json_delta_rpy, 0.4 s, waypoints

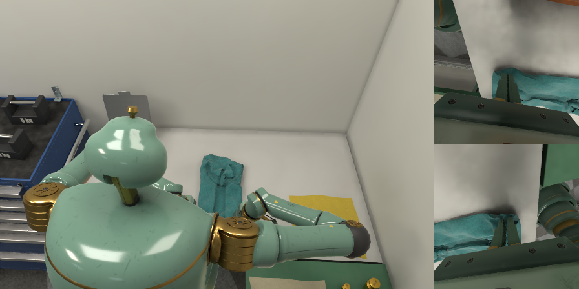R 293 -211 37, -6 34 -94, -99 -13 1, 6. L 280 -67 38, 2 -35 -94, 100 6 0, 1. Base. Camera -290 -278 1131, 66 15 -74, 21 -98 -1

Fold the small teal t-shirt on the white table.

{"right": {"position": {"x": 23.4, "y": 2.7, "z": 38.1}, "rotation": {"roll": -0.1, "pitch": 0.4, "yaw": 0.0}, "grip": 0.07}, "left": {"position": {"x": 24.0, "y": 3.4, "z": 38.0}, "rotation": {"roll": -0.1, "pitch": 0.5, "yaw": 0.5}, "grip": 0.00}, "base": {"forward": -0.1, "left": 0.0, "turn_left": 0.0}}
